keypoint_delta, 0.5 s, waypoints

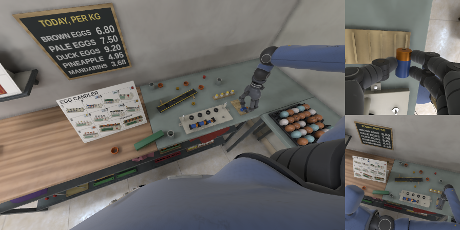R 510 728 546, 6 99 -16, 32 -17 -93, 18, tips 0 -19 176, 15 21 178, -15 21 178. Base. Head -14 56. Camera 790, 0 83 55, 100 1 0

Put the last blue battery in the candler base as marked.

R368467458505497485495502513t500526487i500478491m500476491 B500500500
